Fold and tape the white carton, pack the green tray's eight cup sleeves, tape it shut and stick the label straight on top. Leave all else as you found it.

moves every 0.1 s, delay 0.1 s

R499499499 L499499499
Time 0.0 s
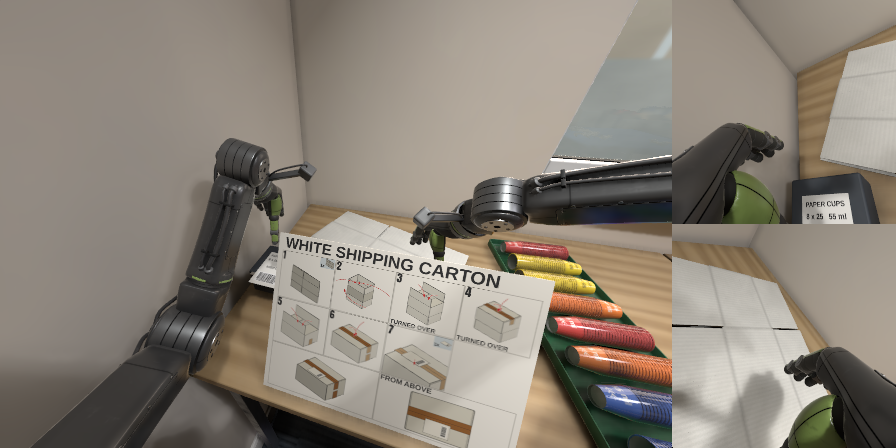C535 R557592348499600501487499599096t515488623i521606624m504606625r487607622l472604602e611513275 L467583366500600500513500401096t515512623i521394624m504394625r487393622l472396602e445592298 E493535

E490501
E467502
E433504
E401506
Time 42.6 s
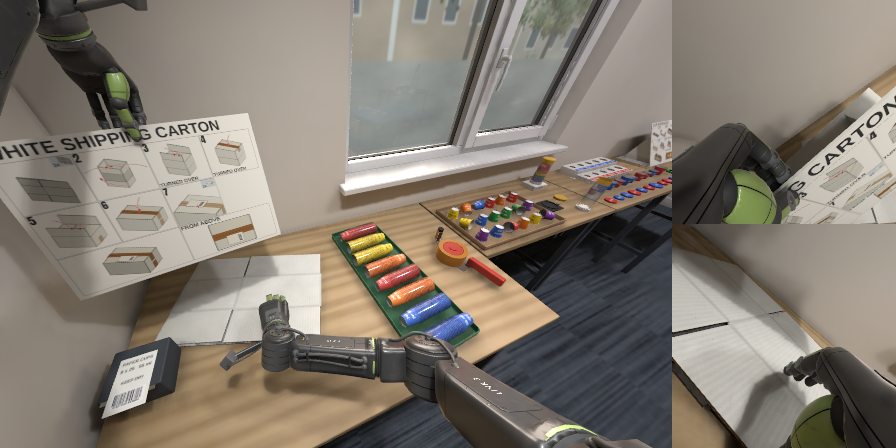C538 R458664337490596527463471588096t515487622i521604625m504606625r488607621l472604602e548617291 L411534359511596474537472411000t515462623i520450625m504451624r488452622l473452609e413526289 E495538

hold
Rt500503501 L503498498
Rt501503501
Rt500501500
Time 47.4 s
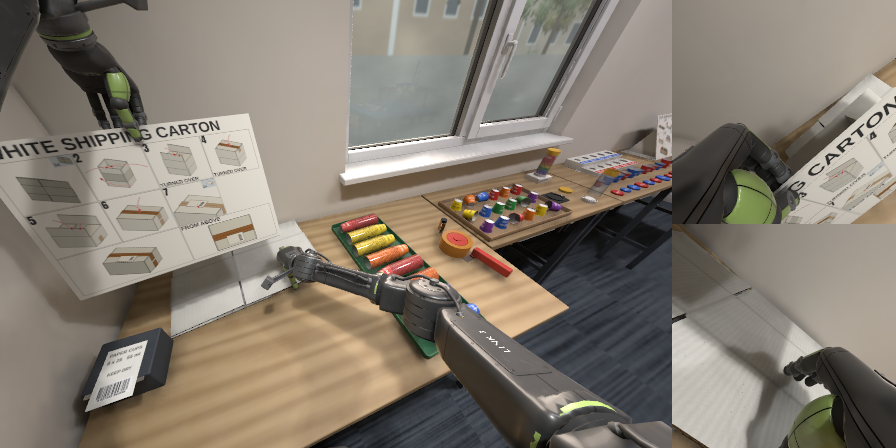C538 R464651378485596525450471581096t516477616i521604625m504606625r488607621l472604602e548596307 L411534359511596474537472411000t515462623i520450625m504451624r488452622l473452609e412526289 E495538

R503499498500500500500 Lr501503499
Rt497508504
L502498499
hold
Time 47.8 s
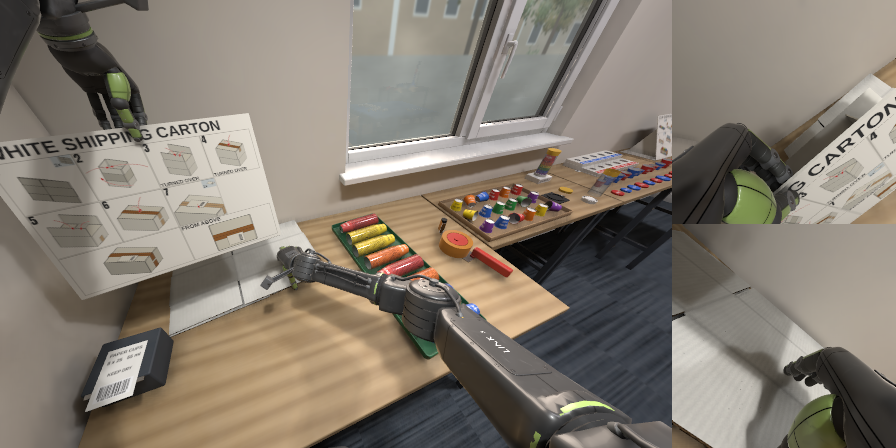C538 R464651377486596524450472582096t516479618i521604625m504606625r488607621l472604602e548596307 L411534359511596474537472411000t515462623i520450625m504450624r488452622l473452609e412526289 E495538

Rt496505502
hold
R499499500502499500500
R495499499
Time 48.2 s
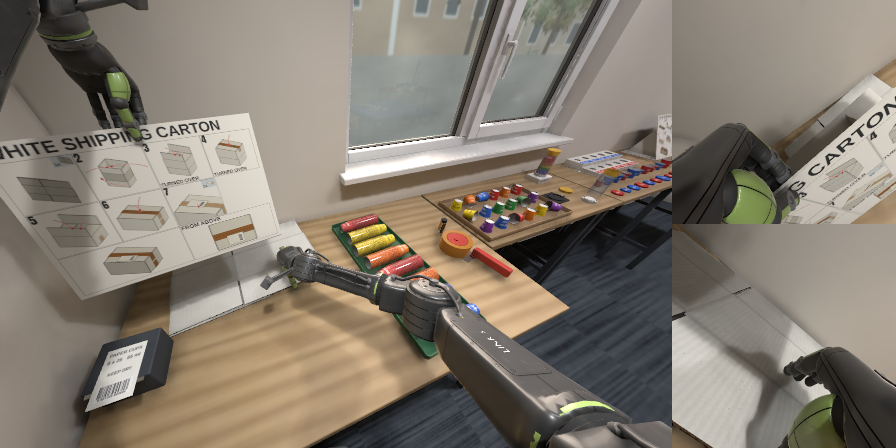C538 R464651377486596525449471581096t515479618i521604625m504606625r488607621l472604602e548596307 L411534359511596474537472411000t515462623i520450625m504450624r488452622l473452609e412526289 E495538

R492499498501499500500t497505502
R490499499
R489499499500498501500
R489499499
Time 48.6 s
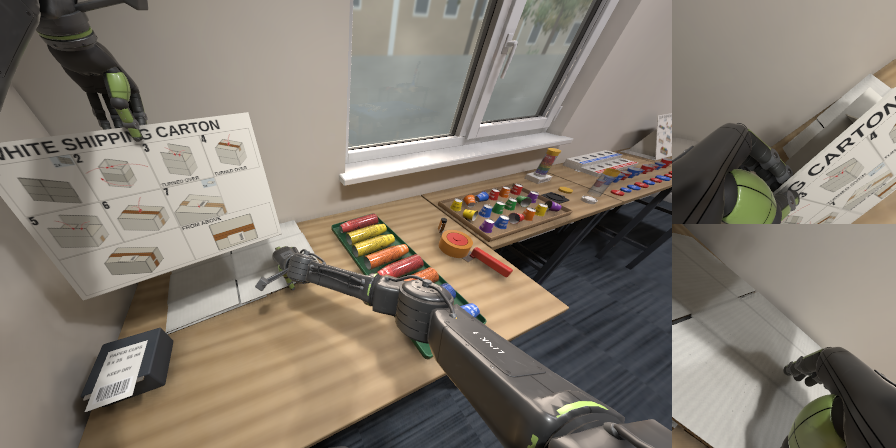C538 R460651377485596525449471581096t513478617i521604625m504606625r488607621l472604602e545596306 L411534359511596474537472411000t515462623i520450625m504450624r488452622l473452609e412526289 E495538

R489498499501498500500
R489498499
R491498500t499506503
R495498500501499501500
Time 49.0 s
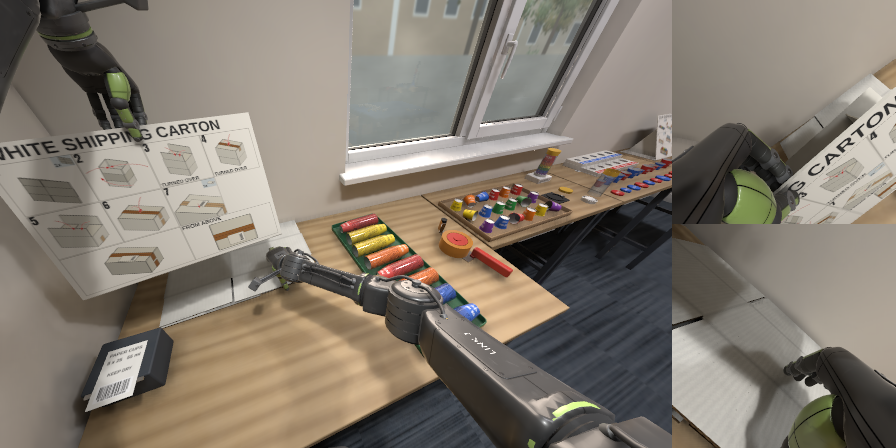C538 R455651377485596525447471580096t513477617i521604625m504606625r488607621l472604602e539595305 L411534359511596474537472411000t515462623i520450625m504450624r488452622l473452609e413526289 E495538

hold
Rt499506503
hold
R502498498503500502500
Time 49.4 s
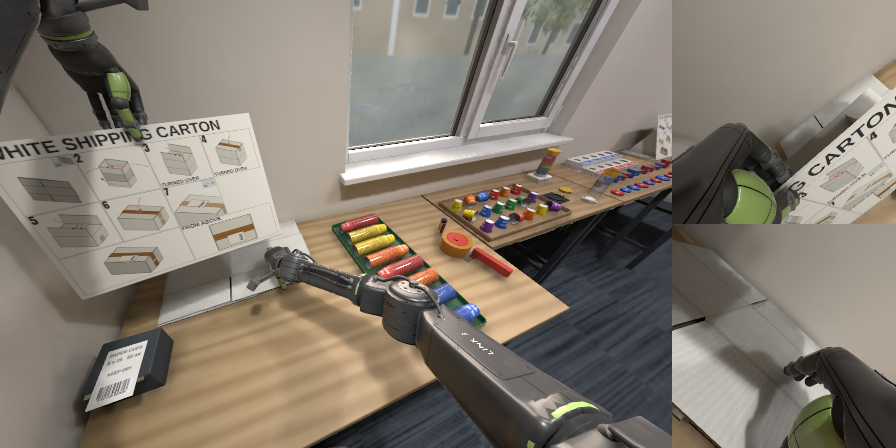C538 R455651377484596525447471579096t514477617i521604625m504606625r488607621l472604602e539595305 L411534359511596474537472411000t515462623i520450625m504450624r488452622l473452609e413526289 E495538

R505494493511499507500e521513498
R506490489516499511500t498506503e529522494
R505489492516499511500e521522491
R502489497513500509500e510518490
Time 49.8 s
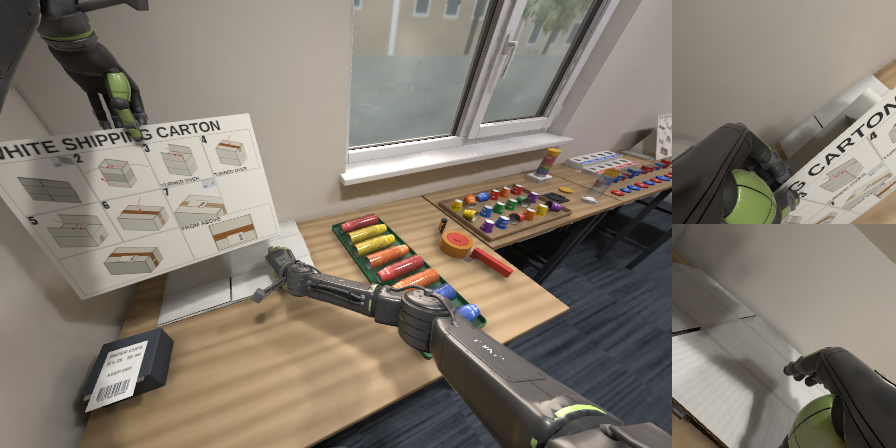C538 R456648374473587541451451572096t513482619i521604625m504606625r488607621l472604602e548603303 L411535359511596474537472411000t515462623i520450625m504450624r488452622l473452609e412526289 E495538

R501488499509500507500
R500487499506500505500t499505502i500501500m500498500r500498500l501498501
R500485500t499505502
R501484501502500501500t500508504i500496500m500495500r500495500l500499501
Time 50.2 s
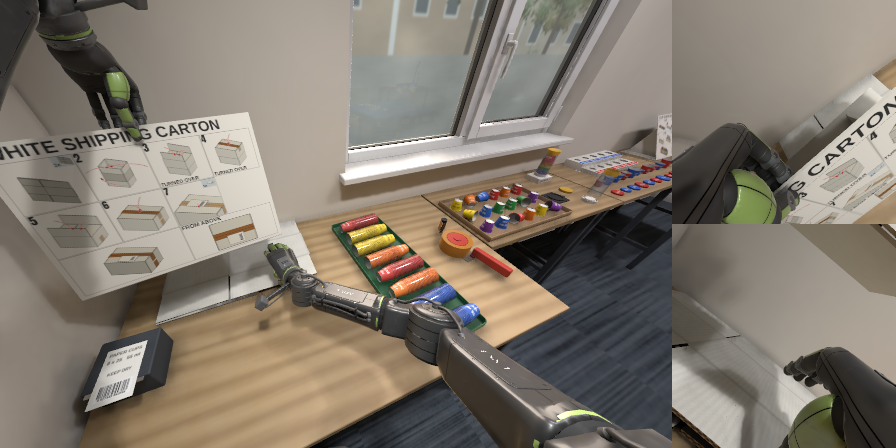C538 R456643374467581549455441567096t514481619i521604625m504605625r488605621l472603603e551606301 L411534359511596474537472411000t515462623i520450625m504450624r488452622l473452609e413526289 E495538

R502483501t501514506i500496501m500499500r500494500l500496502
R502483502t500516506i500497501m500499500
R500482504t500515506i500499501
R499483507
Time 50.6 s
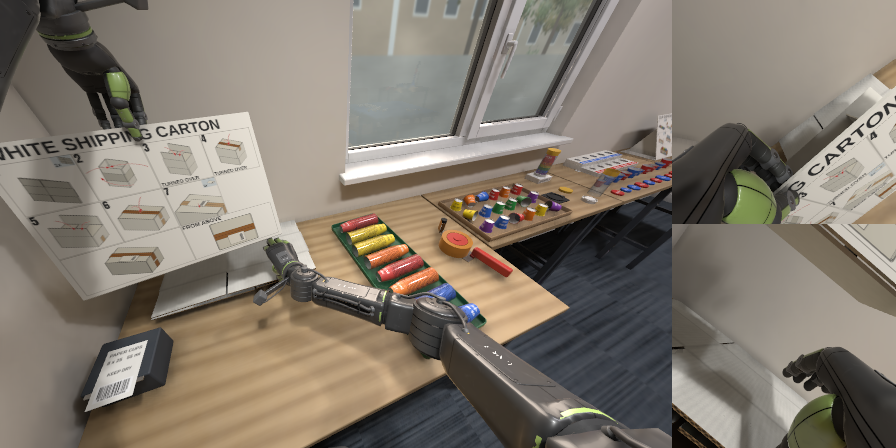C538 R456638375467580549455441567096t516483620i521601626m504603625r488599621l472599605e552604303 L411534359511596474537472411000t515462623i520450625m504450624r488452622l473452609e412526289 E495538

R498484510
R497487512
R497491512
R498496512502499500500t497520507
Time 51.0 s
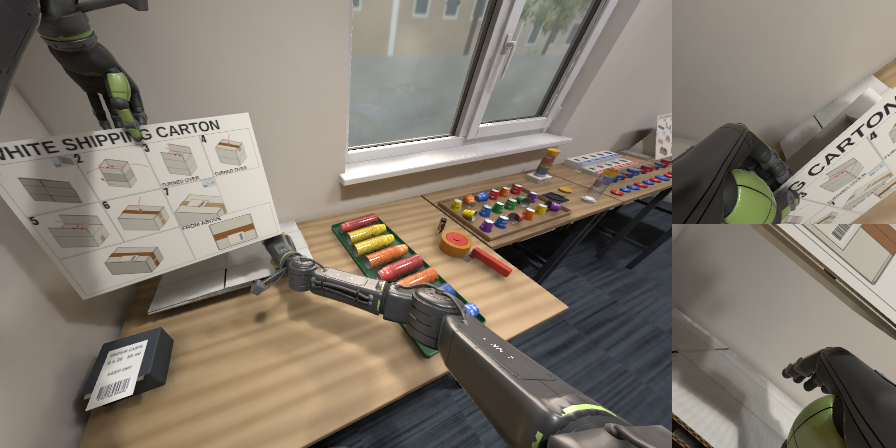C538 R454632378467581548455442567096t518475618i521600626m504603625r488599621l472599605e550600306 L411534360511596474537472411000t515462623i520450625m504450624r488452622l473452609e412526290 E495538

R498501512
R499504511502498501500
R500507510
R501507509503497501500
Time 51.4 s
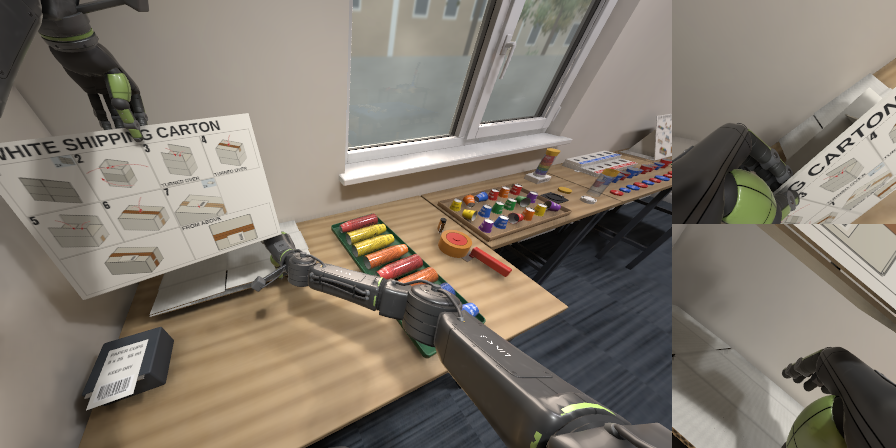C538 R454634380466582546453443567096t521469614i521600626m504603625r488599621l472599605e548599307 L411534360511596474537472411000t515462623i520450625m504450624r488452622l473452609e412526290 E495538

R501507507504496501500
R501506506504496501500
R502505506504497501500
R505503506503498502500
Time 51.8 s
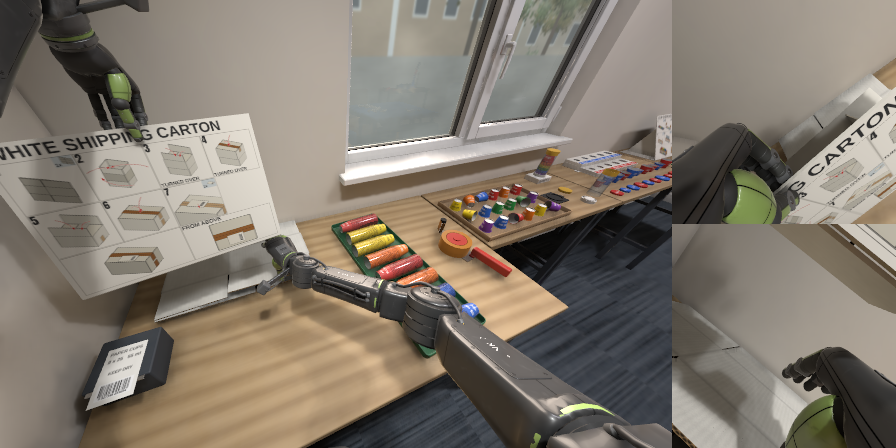C538 R453638380464582545450443565096t523469614i521600626m504603625r488599621l472599605e549600306 L411534360511596474537472411000t515462623i520450625m504450624r488452622l473452609e413526290 E495538

R510502505501499505500e507507497
R513501505500501507500e510510495
R511501504499502508500e507513492
R507500503499502508500e502513491
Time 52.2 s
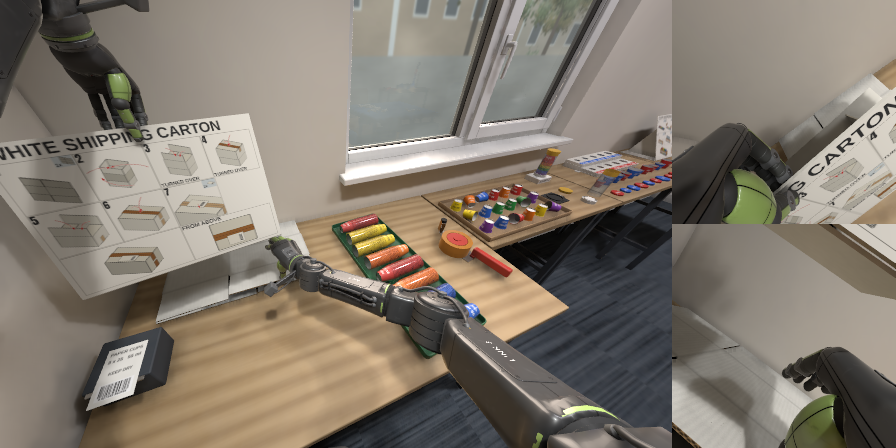C538 R457640378458580542455441567096t525475617i521600626m504603625r488599621l472599605e553603304 L411534360511596474537472411000t515462623i520450625m504450624r488452622l473452609e413526290 E495538

R506500503498502508500e500512491
R505501502498502508500e500512491
R505501501498502508500
R504501500498502507500
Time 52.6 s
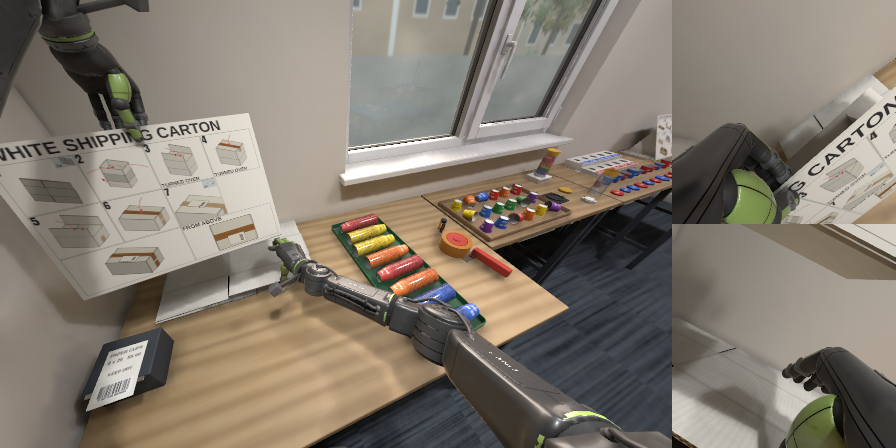C538 R458642377450578538464441572096t522479620i521600626m504603625r488599621l472599605e554608300 L411535360511596474537472411000t515462623i520450625m504450624r488452622l473452609e412526290 E495538

R503499501
R502497502501501502500
hold
R501497503502500501500
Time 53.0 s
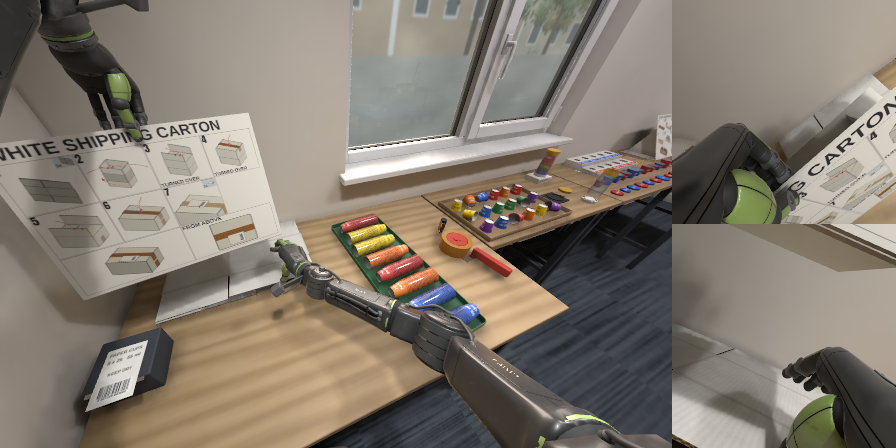C538 R458642377448576538467441574096t521481621i521600626m504603625r488599621l472599605e554610299 L411534360511596474537472411000t515462623i520450625m504450624r488452622l473452609e412526289 E495538

hold
hold
hold
hold
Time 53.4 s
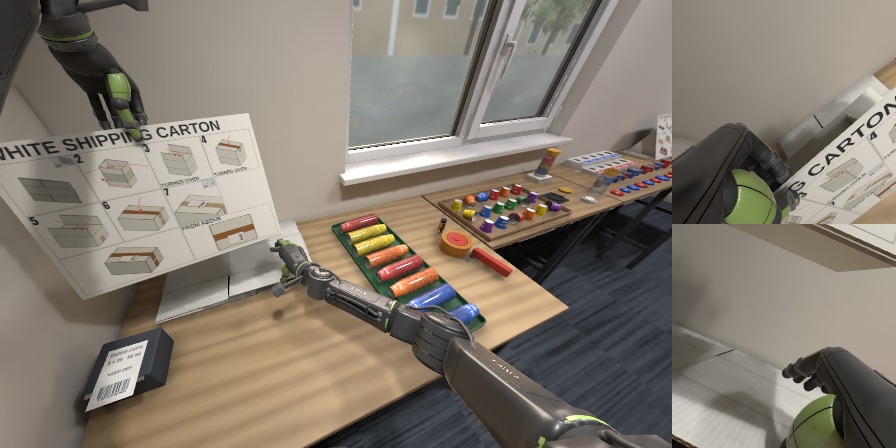C538 R458642377447576538467441574096t521481620i521600626m504603625r488599621l472599605e554610299 L411534360511596474537472411000t515462623i520450625m504450624r488452622l473452609e412526290 E495538

hold
hold
hold
hold
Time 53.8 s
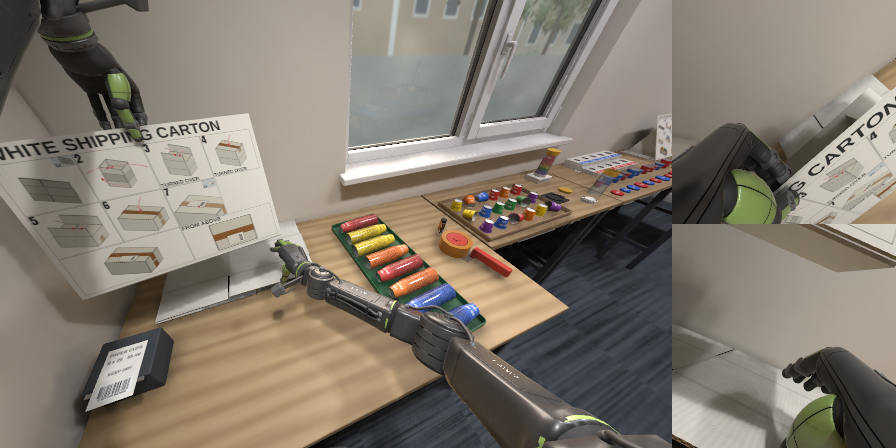C538 R458642377447576538467441574096t521481621i521600626m504603625r488599621l472599605e554610299 L411535360511596474537472411000t515462623i520450625m504450624r488452622l473452609e412526289 E495538

hold
hold
hold
hold
hold
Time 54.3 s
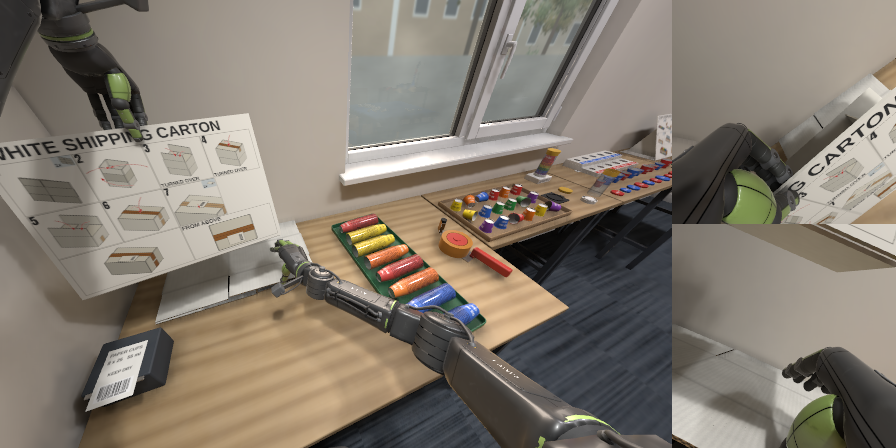C538 R458642377447576538467441574096t521481620i521600626m504603625r488599621l472599605e554610299 L411535360511596474537472411000t515462623i520450625m504450624r488452622l473452609e412526290 E495538

hold
hold
hold
hold
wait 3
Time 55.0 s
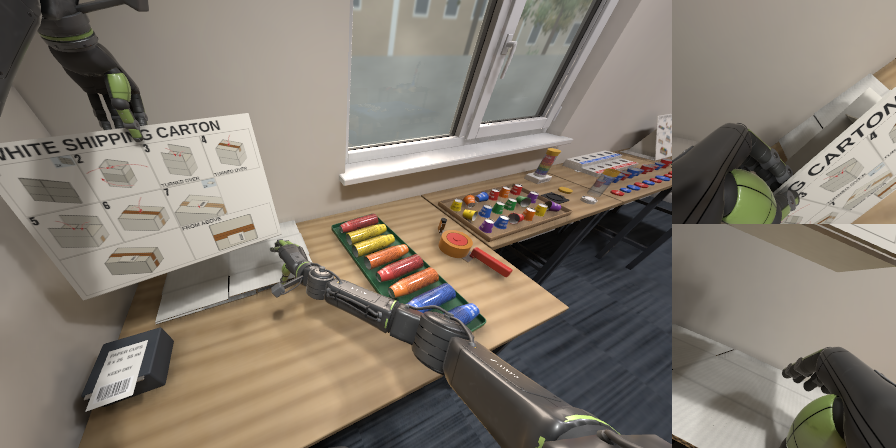C538 R458642377447576538467441574096t521481620i521600626m504603625r488599621l472599605e554610299 L411535360511596474537472411000t515462623i520450625m504450624r488452622l473452609e412526290 E495538

hold
hold
hold
hold
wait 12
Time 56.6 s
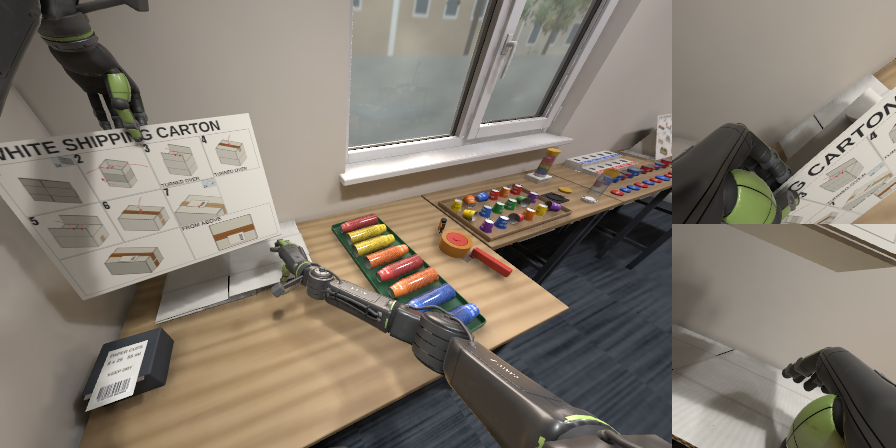C538 R458642377447576538467441574096t521481621i521600626m504603625r488599621l472599605e554610299 L411535360511596474537472411000t515462623i520450625m504450624r488452622l473452609e412526290 E495538

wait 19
Lm501506497r500504498
hold
hold
hold
hold
hold
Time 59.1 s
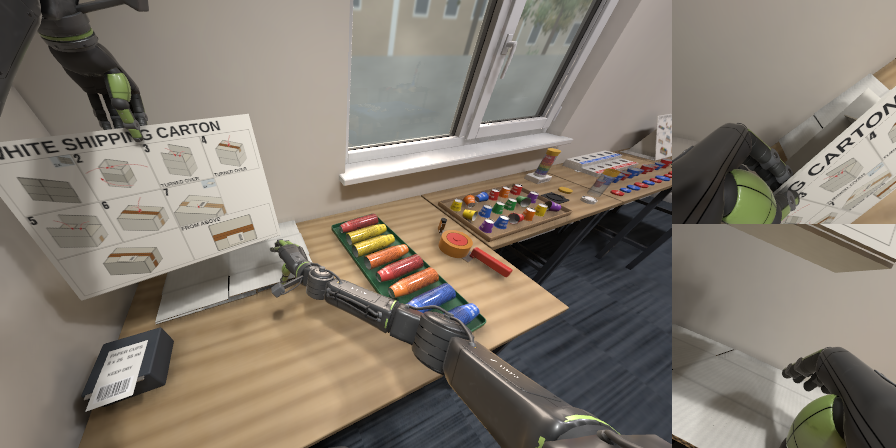C538 R458642377447576538467441574096t521481621i521600626m504603625r488599621l472599605e554610299 L411535360511596474537472411000t515462623i520450625m504451624r487452622l473452609e412526290 E495538

hold
hold
hold
hold
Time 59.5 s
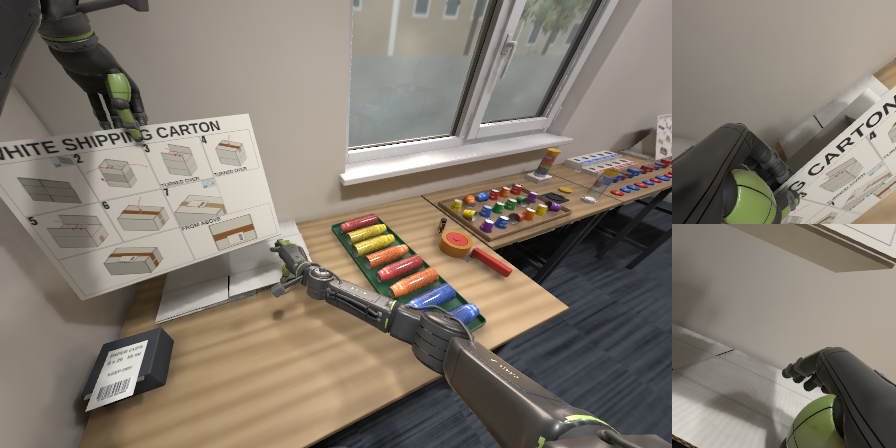C538 R458642377447576538467441574096t521481621i521600626m504603625r488599621l472599605e554610299 L411535360511596474537472411000t515462623i520450625m504451624r487452622l473452609e412526290 E495538

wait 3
Lm501505497
hold
hold
Lm500503498
hold
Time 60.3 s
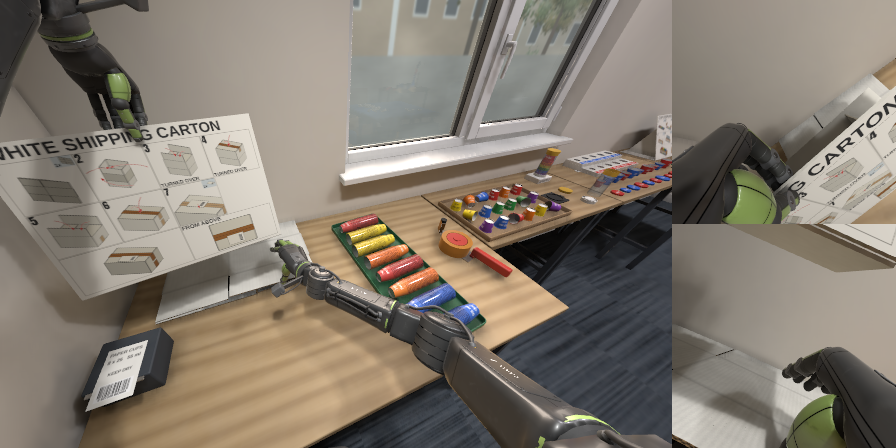C538 R458642377447576538467441574096t521481621i521600626m504603625r488599621l472599605e554610299 L411535360511596474537472411000t515462623i520450625m505450624r487452622l473452609e412526290 E495538

hold
hold
hold
hold
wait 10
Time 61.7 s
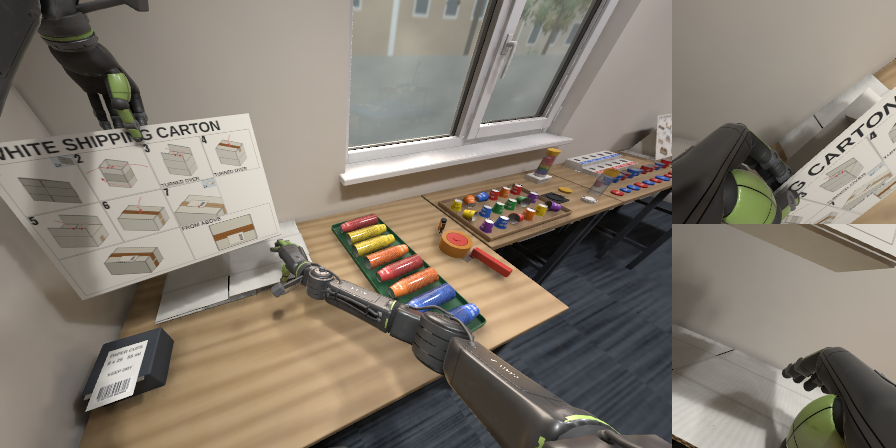C538 R458642377447576538467441574096t521481621i521600626m504603625r488599621l472599605e554610299 L411535360511596474537472411000t515462623i520450625m504450624r487452622l473452609e412526290 E495538

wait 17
Lr501505497
hold
hold
hold
hold
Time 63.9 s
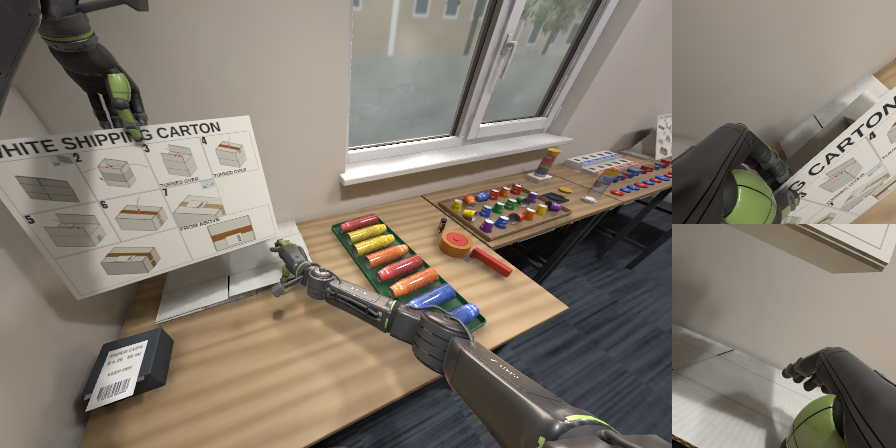C538 R458642377447576538467441574096t521481621i521600626m504603625r488599621l472599605e554610299 L411535360511596474537472411000t515462623i520450625m504450624r487453621l473452609e412526290 E495538

hold
hold
hold
hold
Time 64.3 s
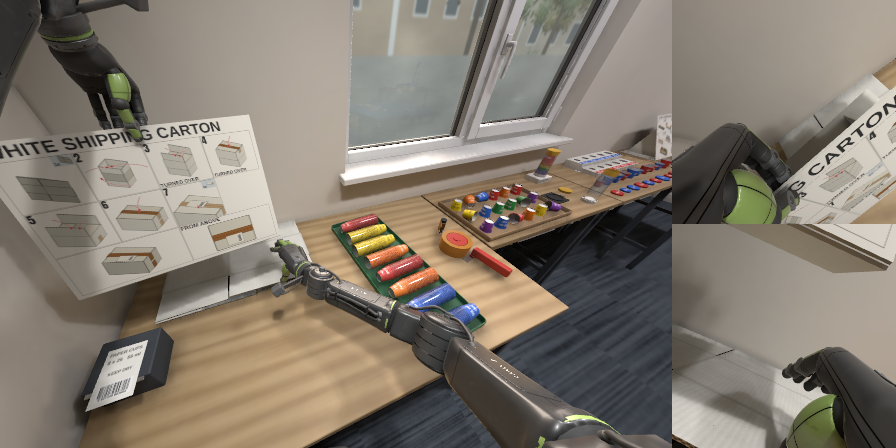C538 R458642377447576538467441574096t521481621i521600626m504603625r488599621l472599605e554610299 L411535360511596474537472411000t515462623i520450625m504450624r487453621l473452609e412526290 E495538

hold
hold
hold
hold
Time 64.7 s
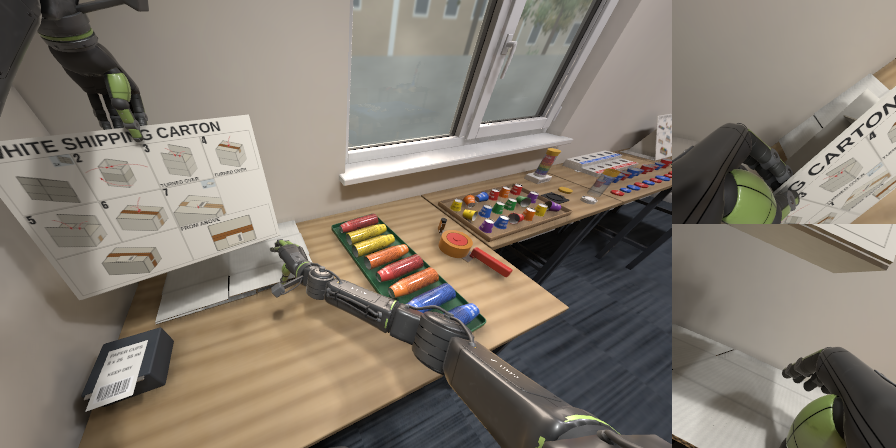C538 R458642377447576538467441574096t521481621i521600626m504603625r488599621l472599605e554610299 L411535360511596474537472411000t515462623i520450625m504450624r487453621l473452609e412526290 E495538

hold
hold
R501494498508504499500t495516505r500501500l500501500
R502491494515507498500t495512504i500503499m500502500r500504500l500503499
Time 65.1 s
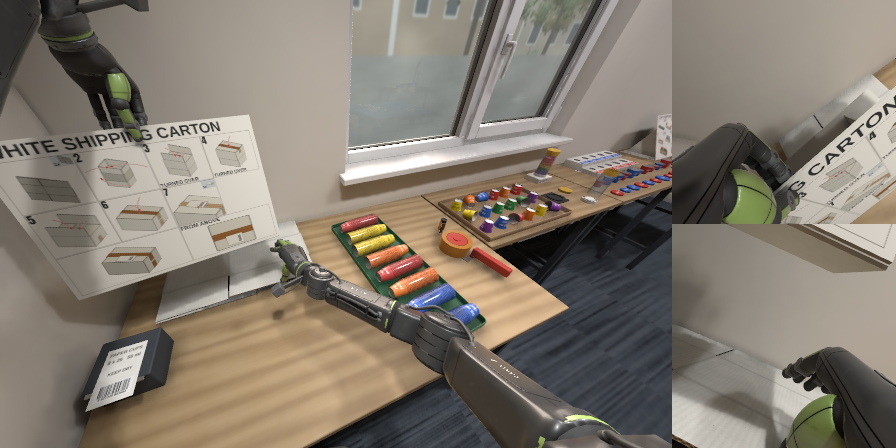C538 R458642377448576539468440573096t521481620i521600626m504603625r488599621l472599605e554610299 L411535360511596474537472411000t515462623i520450625m504450624r487453621l473452609e412526289 E495538

R503488493519509499500t495508502i500505498m500503500r500506500l500504498
R503485495519510499500t496505502i500506498m500503500r500506500l500504498e486522473
R503486495518512498500t496506502r500504500e489510486
R502485494518512499500t496507502e492502496
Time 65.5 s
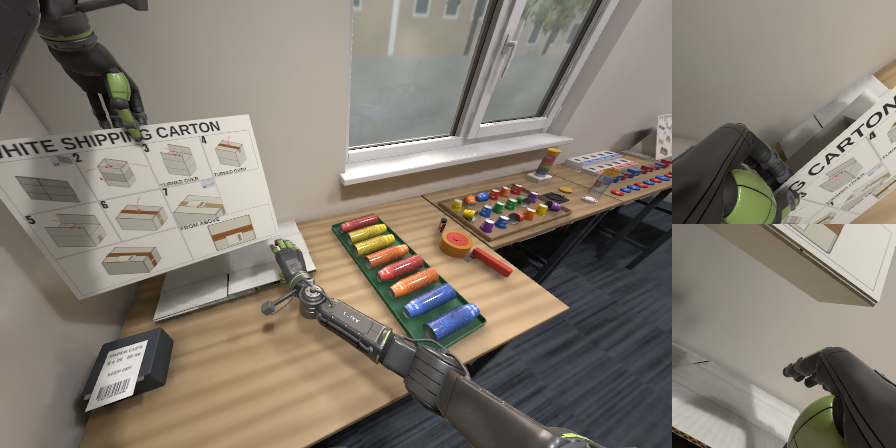C538 R460637374459563566475423558096t518482621i521604625m504606625r487606621l472604602e550621286 L411534360511596474537472411000t515462623i520450625m504450624r487453621l473452609e413526289 E495538

R502486494516508502500t495509503e497497503
R502488496512503503500t495510503e501494507
R502492499508500503500t496509503e501495506
Rt497509503e500497504
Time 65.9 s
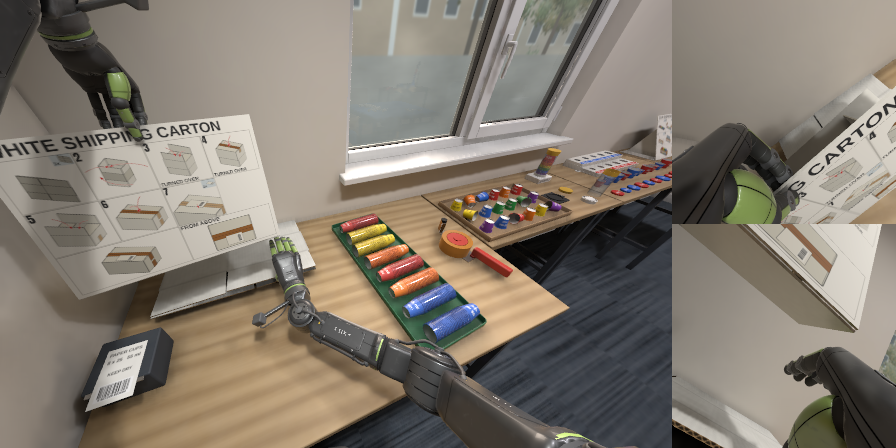C538 R460633372463551578480414547096t515485622i521605624m504606625r487607621l472604602e549621287 L411534360511596474537472411000t515462623i520450625m504450624r487453621l473452609e413526289 E495538

R502497501
Rt498510503
Rt498510503
Rt498511503
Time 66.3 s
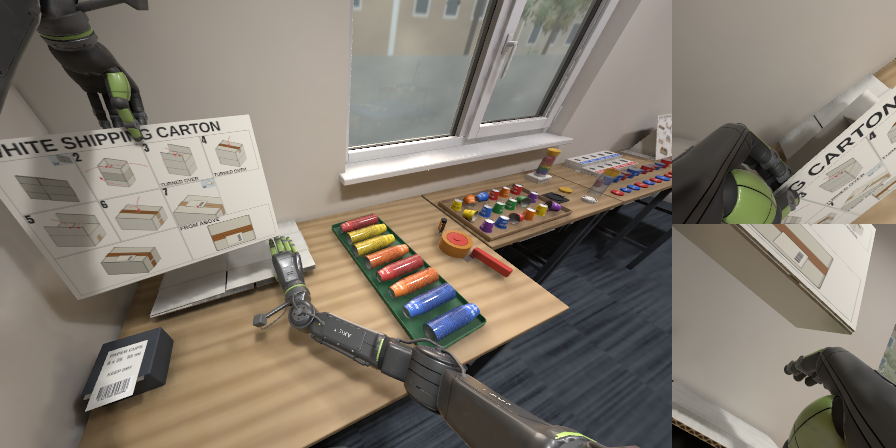C538 R460633372462549578481413546096t515485622i521605624m504606625r487607621l472604602e550620288 L411534360511596474537472411000t515462623i520450625m504450624r487453621l473452609e413526289 E495538

R502496501505501502500
R502494500509501503500t498511503
R502494500510500504500t498513504
R501495503509500504500 Lm500503499
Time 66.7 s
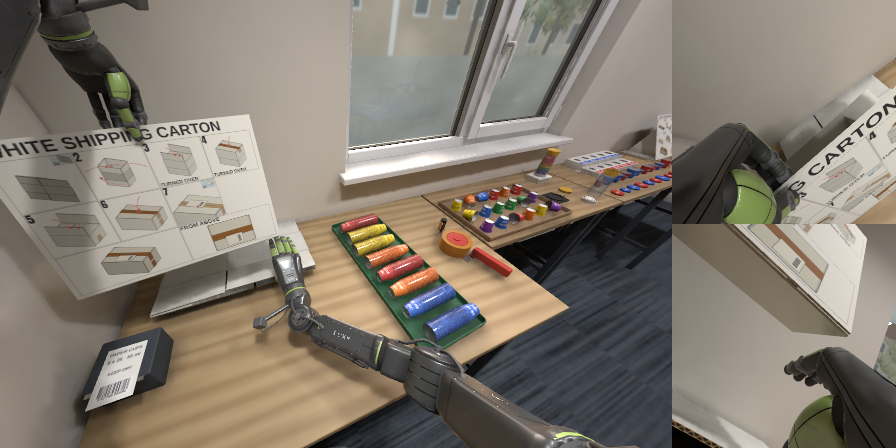C538 R460632372461542582484409539096t514483621i521605624m504606625r487607621l472604602e549620288 L411534360511596474537472411000t515462623i520450625m504450624r487453621l473452609e413526290 E495538

R500497506508500503500t499516505
R499496508508500503500t499518506e489489510
R501499500499500500500t500522507e500500500
Rt501526508
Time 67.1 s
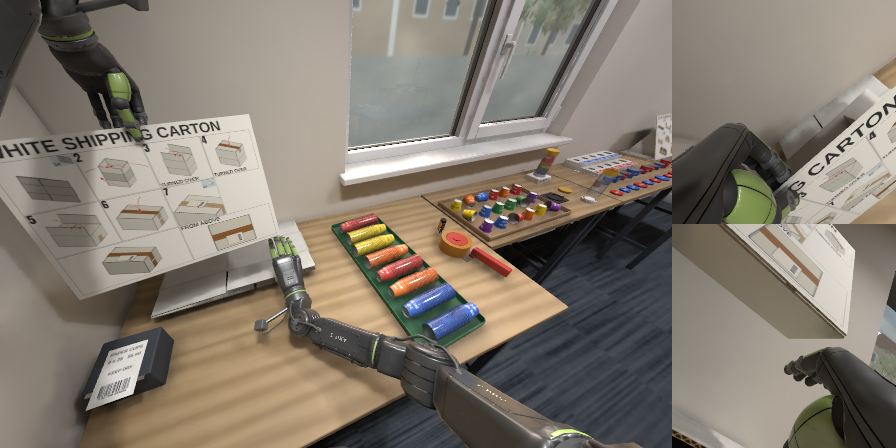C538 R459632372460538584485407535096t513479619i521605624m504606625r487607621l472604602e548619289 L411534360511596475537472411000t515462623i520450625m504450625r487453621l473452609e413526290 E495538

Rt501523506
Rt502521505
hold
Rt503521505
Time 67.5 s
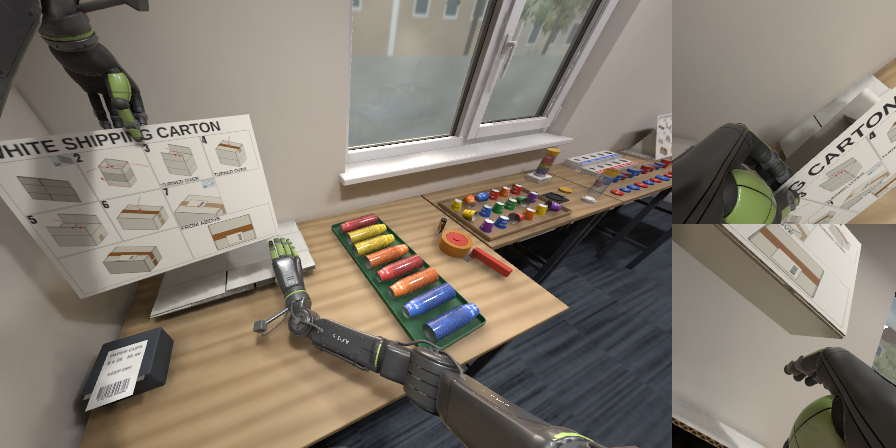C538 R460633371461542582484409539096t513487622i521605624m504606625r487607621l472604602e549621287 L411534360511596474537472411000t515462623i520450625m504450625r487453621l473452609e413526290 E495538

hold
R501496504t504520505
R502494504t503512503i500496501m500495500r500495500l500497502
Rt502503501i500495501
